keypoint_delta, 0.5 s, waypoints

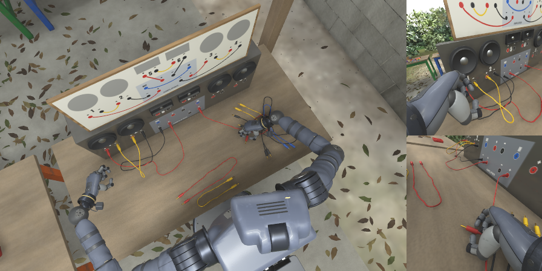R 239 1358 389, -12 91 -40, -96 0 29, 11, tips 18 29 106, 18 66 108, 6 43 74, -10 40 66, -21 39 59. L -422 1150 156, 43 81 40, 26 31 -91, 12, tips 17 -28 106, 17 -66 108, 7 -44 74, -10 -40 66, -21 -39 60. Base. Camera 1355, 0 96 29, 100 0 0

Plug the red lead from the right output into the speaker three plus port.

R500500500493500502507500498t500505500i500493500m500499500r500500500l500500500 L500500500499499504501501496t500500500i500500500m500500500r500500500l501500500 B500500500
